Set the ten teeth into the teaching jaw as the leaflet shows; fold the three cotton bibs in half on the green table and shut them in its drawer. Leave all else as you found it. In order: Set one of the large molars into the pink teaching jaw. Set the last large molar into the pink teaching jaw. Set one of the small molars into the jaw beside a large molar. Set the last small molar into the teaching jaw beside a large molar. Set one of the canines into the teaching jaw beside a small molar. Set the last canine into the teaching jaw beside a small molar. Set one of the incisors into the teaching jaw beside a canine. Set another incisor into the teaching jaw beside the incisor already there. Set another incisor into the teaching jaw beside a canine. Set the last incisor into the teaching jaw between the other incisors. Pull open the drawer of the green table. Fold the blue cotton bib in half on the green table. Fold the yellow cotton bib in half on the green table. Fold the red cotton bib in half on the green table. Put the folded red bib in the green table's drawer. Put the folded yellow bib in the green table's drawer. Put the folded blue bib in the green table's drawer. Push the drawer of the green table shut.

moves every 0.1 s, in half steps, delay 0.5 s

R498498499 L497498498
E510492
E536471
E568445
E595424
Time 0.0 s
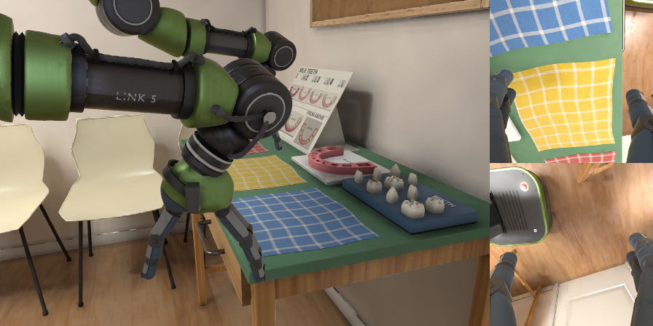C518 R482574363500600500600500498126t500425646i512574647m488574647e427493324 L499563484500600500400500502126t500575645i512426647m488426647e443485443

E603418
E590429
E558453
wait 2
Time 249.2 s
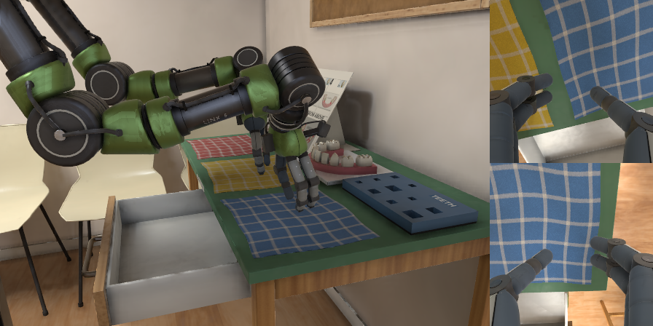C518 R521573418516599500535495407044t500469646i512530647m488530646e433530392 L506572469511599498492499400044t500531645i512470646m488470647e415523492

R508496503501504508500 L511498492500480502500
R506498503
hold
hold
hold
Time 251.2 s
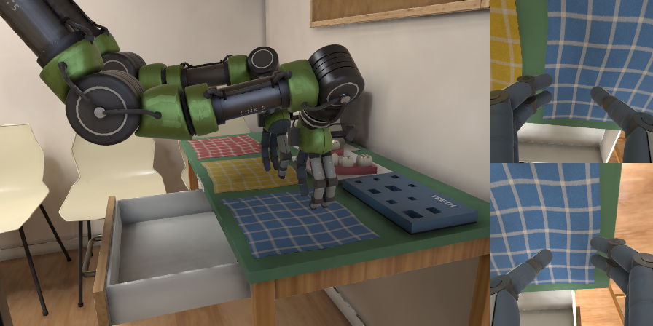C518 R528572419500600500529500404044t500469646i512530647m488530646e447523394 L515573463500600500529500404044t500531645i512470646m488470647e423518489

B538500500
B528500500
B516500500
hold
hold
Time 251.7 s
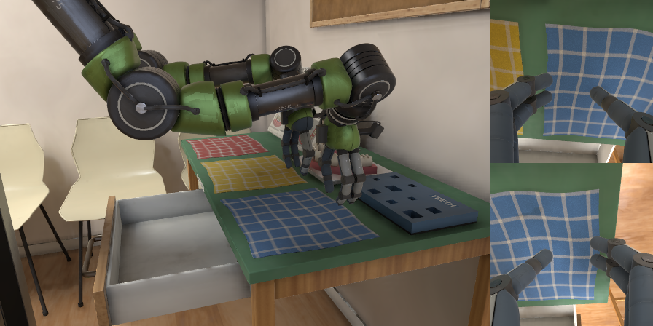C518 R544573424500600500529500404044t500469646i512530647m488530646e460523398 L531573468500600500529500404044t500531645i512470646m488470647e437517493

hold
hold
hold
hold
hold
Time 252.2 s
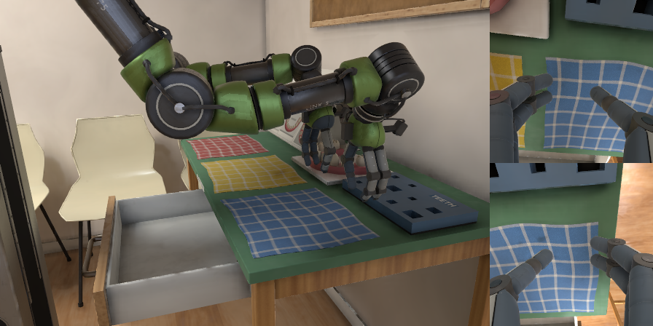C518 R553572427500600500529500404044t500469646i512530647m488530646e472523401 L540573470500600500529500404044t500531645i512470646m488470647e448518496

hold
hold
hold
hold
hold
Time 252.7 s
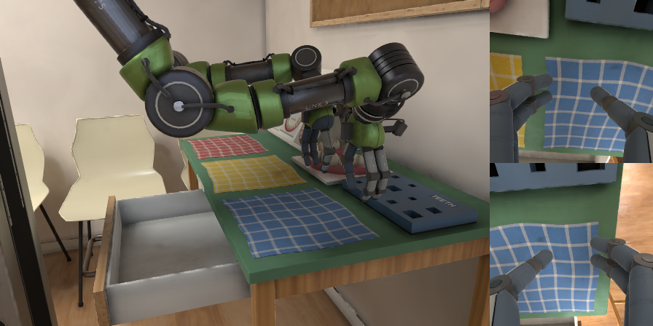C518 R553572427500600500529500404044t500469646i512530647m488530646e472523401 L540573471500600500529500404044t500531645i512470646m488470647e448517496

R498504500 L498504502
R498508500 L498510502
R498518498 L497518504
R500524498 L499524504
R501532496 L499532506
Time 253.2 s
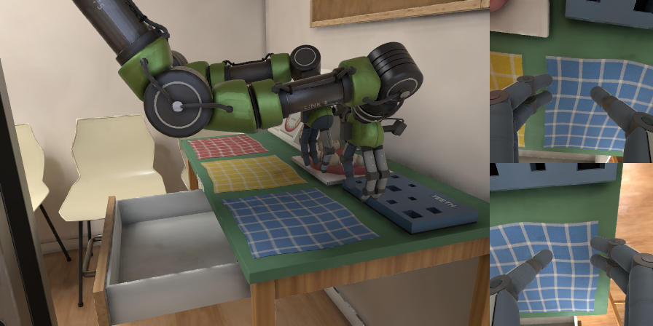C518 R553572427500600500529500404044t500469646i512530647m488530646e472523401 L540573470500600500529500404044t500531645i512470646m488470647e448518496

R501538496 L501538506
R501542496 L499542506
R503542496 L499542506
R501538496 L499538506
R501532496 L499532504
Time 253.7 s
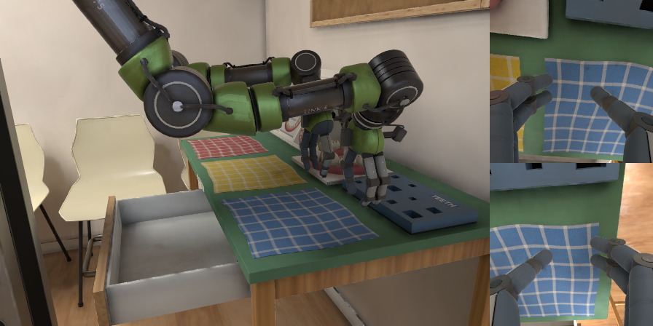C518 R553575426500600500529500404044t500469646i512530647m488530646e472523401 L540576471500600500529500404044t500531645i512470646m488470647e448517496

R498526498 L499524504
R500518500 L500516502
R498510500 L500508502
hold
hold
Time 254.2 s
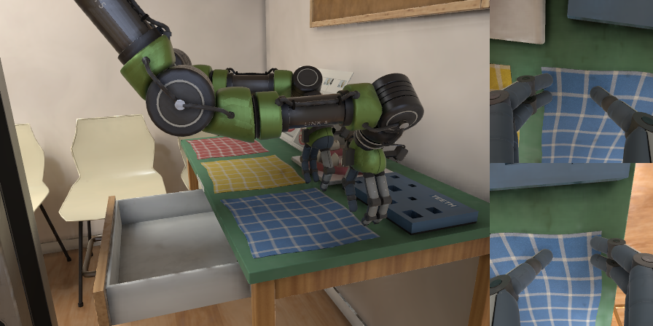C518 R554585425500600500529500404044t500469646i512530647m488530646e473522401 L541586472500600500529500404044t500531645i512470646m488470647e450516497

hold
R498500502 L496500501
R498502502 L496502501
R498504502 L498504502
R498504500 L498504502
R498504500 L498504500
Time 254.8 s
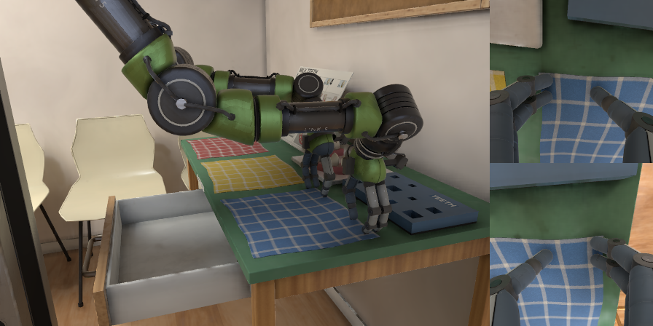C518 R554589425500600500529500404044t500469646i512530647m488530646e473522401 L541589472500600500529500404044t500531645i512470646m488470647e451515497

R498502500 L496506499
R498502502
hold
hold
hold
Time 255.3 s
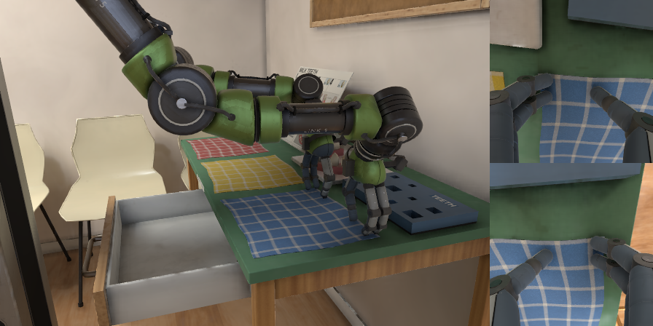C518 R554590425500600500529500404044t500469646i512530647m488530646e474522401 L541589472500600500529500404044t500531645i512470646m488470647e451515497

R497502504t500506499i500496500m500496500 L498502498t500494499i500504499m500505499
Rt500513496i500490498m500490498 Lt500486497i500510498m500511498
R497502506t500521493i500483496m500484496 L499502496t500478493i500516496m500517496
R495502505t500521493i500481495m500482495 L499502496t500480493i500516496m500518495
R495498507t500513496i500487497m500488497 L499500496t500485495i500514497m500516496
R495496505t500489505i500506503m500506503 L498498498t500512506i500494504m500494504
R495496505t500486507i500508504m500508504 L498496498t500513507i500492504m500491504
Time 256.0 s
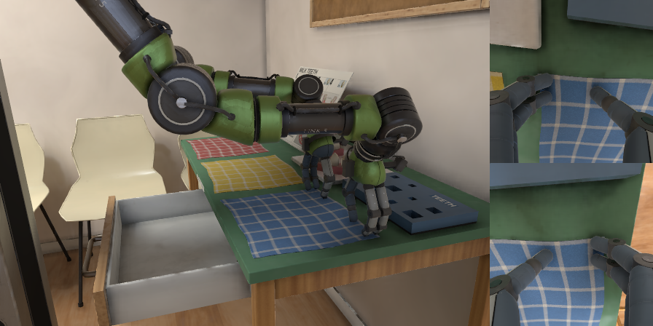C518 R554590425500600500529500404044t500469645i512530647m488530646e474522401 L541590472500600500529500404044t500531645i512470646m488470646e452515497

R497498506m500508504 L498498498t500514506i500491504m500491504
R497498506 L498500498t500504502i500497502m500497502
R497500506t500503500i500498500m500498500 L499502496i500498501m500498501
Rt500510497i500493498m500493498 Lt500497500i500502500m500502500
R497502506t500517493i500486495m500486495 L499504496t500490497i500508498m500508498
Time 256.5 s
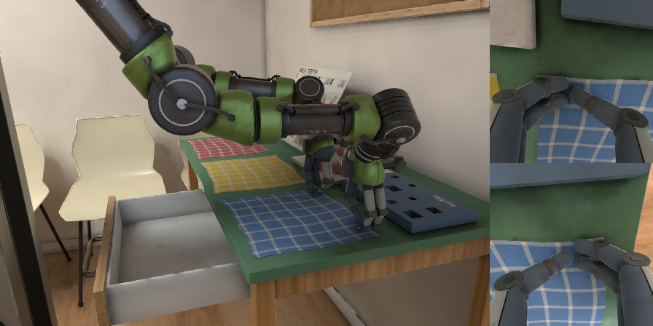C518 R554590426500600500529500404005t500491640i512513643m488513643e473522401 L541591471500600500529500404003t500508639i512488643m488488643e452515496

Rt500519491i500484494m500483494 Lt500484493i500514495m500514495
R497500506t500514494i500487496m500487496 L499504496t500481491i500517494m500517494
R497498504t500505499i500494499m500494499 L499500494t500486493i500515494m500513495
R495498505t500488507i500508505m500508505 L499498496500500500500t500492497i500509497m500508498
Rt500494505i500504503m500503503 L497496495t500513507i500491504m500491504
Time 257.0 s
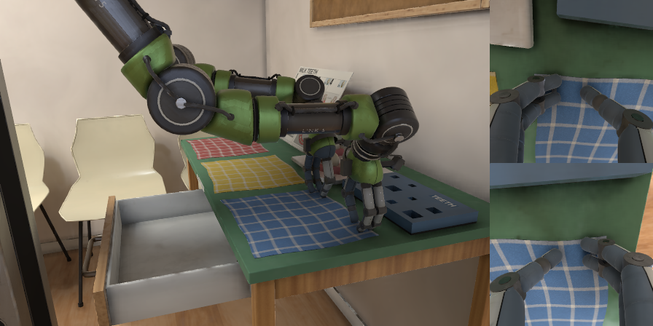C518 R554590427500600500529500404019t500482644i512518646m488519646e473522401 L542590470500600500529500404021t500519645i512480646m488480646e452514496

R495498505t500491505i500506503m500505503 L496498497t500507505i500495503m500496503
Rt500503499i500498500m500498500 L498498498t500509506i500495504m500495504
R497500506t500512495i500491497m500491497 L498500498t500502502i500498502m500499502
Rt500517491i500487494m500487494 L499500496t500493497i500505498m500506498
R497500506i500488495m500488495 L499502496t500484492i500513495m500513495
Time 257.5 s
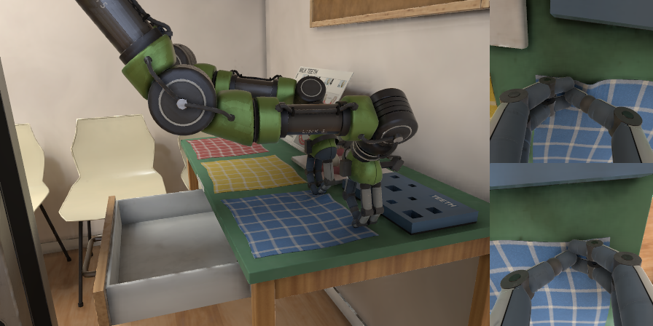C518 R554591428500600500529500404000t500496640i512506643m488506643e473522402 L542591469500600500529500404000t500501638i512495641m488495642e453514495

R497498504t500511495i500490496m500490496 Lt500483491i500514494m500515493
Rt500494506i500502504m500502504 Lt500489494m500511495
Ri500502503m500501503 Lt500490495i500509496m500510496
Rt500497504i500500502m500500502 Lt500506506i500498504m500498504
Rt500501502i500497501m500497501 L498498500
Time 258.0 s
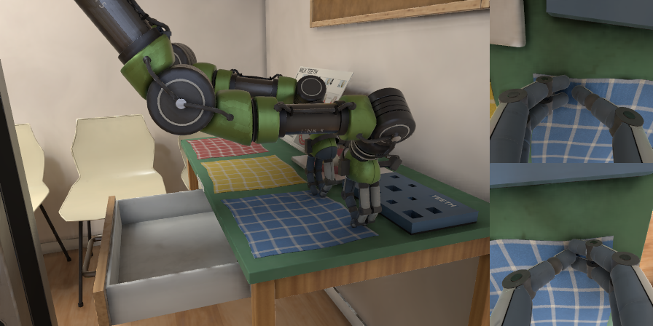C518 R553591429500600500529500404000t500496641i512505644m488506644e473522402 L542590469500600500529500404002t500509644i512489645m488490646e453513495

Rt500503501m500496501 Lt500504505i500499503m500500503
Ri500496500 Lt500499502i500502501m500503501
Rt500508496i500493497m500493497 Lt500497501i500504500m500504500
Rt500517491i500486493m500486493 Li500505500
Rt500523486i500481490m500481489 Lt500493497i500506498m500507497
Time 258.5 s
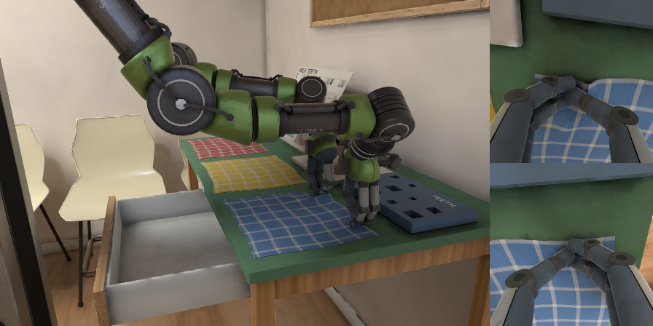C518 R553590429500600500529500404000t500495644i512504646m488504646e473522402 L542591468500600500529500404000t500501640i512496643m488496644e453513495

Rt500521487 Lt500485492i500513494m500514494
Rm500482490 Lt500478486i500519490m500520490
Rt500518489 Lm500519490
Lt500481488
Li500517491
